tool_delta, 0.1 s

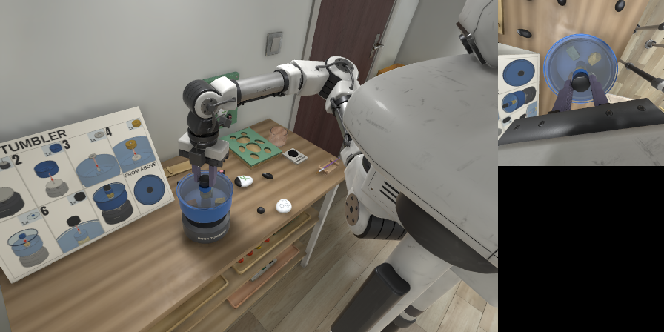R -77 479 522, 0 100 0, 94 0 -33, 32. Base. Camera 671, 5 63 77, 100 -8 0

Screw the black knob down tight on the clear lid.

R501498508500500544468
